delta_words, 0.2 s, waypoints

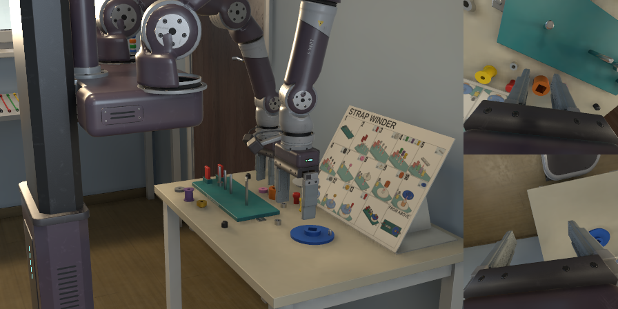R 128 458 1199, 0 100 0, -42 0 91, 94. L 98 567 1696, -2 100 0, -64 -1 77, 40. Base. Camera 629, 0 28 96, 100 0 0

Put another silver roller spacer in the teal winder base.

R right 0 L right 34 down 13 near 29 tipaway 0 B500500500
